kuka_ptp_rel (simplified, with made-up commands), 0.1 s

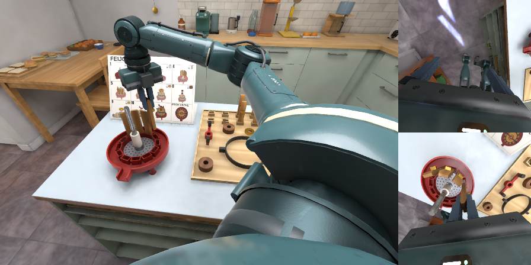R joints 92 51 -79 82 89 -103 44, 519 -322 217, -1 0 -100, -22 -98 0, 11. L joints 134 48 -110 102 -59 98 -128, 413 225 341, 0 0 -100, 0 -100 0, 110. Torso joints 375. Base. Head -50 41. Camera 84 -64 511, 49 -58 -66, -76 -65 0

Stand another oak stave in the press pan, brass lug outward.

R: PTP_REL {A1 -0.86, A2 0.09, A3 -0.10, A4 0.41, A5 -0.40, A6 0.86, A7 -0.06}
R: GRIP(6.6)
L: PTP_REL {A1 0.01, A2 0.07, A3 0.00, A4 0.04, A5 -0.01, A6 0.00, A7 -0.02}
